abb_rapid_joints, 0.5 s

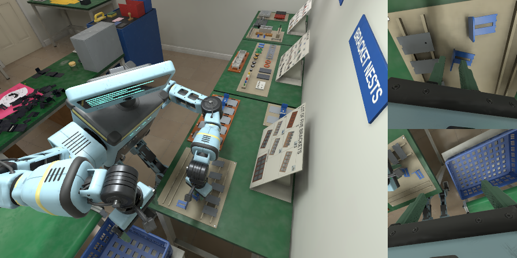R joints 4 136 41 99 131 -89 35, 469 -312 311, 0 0 -100, 0 -100 0, 110. L joints 123 2 -100 79 -85 81 -24, 507 -54 42, 0 0 -100, -98 17 0, 28. Torso joints 363. Base. Camera 729 -397 923, -39 56 -73, 84 54 -3
T_ROB_R: MoveAbsJ [4.5,136.3,40.6,98.5,130.9,-88.7,34.6], vmax, fine, tool0;
T_ROB_R: g_MoveTo 110.0;
T_ROB_L: MoveAbsJ [123.1,1.8,-100.4,78.8,-85.4,80.6,-23.5], vmax, fine, tool0;
T_ROB_L: g_MoveTo 28.5;
Set_torso [362.8];
Set_base [0.0,0.0,0.0];

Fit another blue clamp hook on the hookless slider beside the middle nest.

T_ROB_R: MoveAbsJ [4.4,136.3,40.5,98.6,130.9,-88.6,34.6], vmax, fine, tool0;
T_ROB_L: MoveAbsJ [122.0,1.7,-101.1,78.7,-86.2,79.8,-23.5], vmax, fine, tool0;
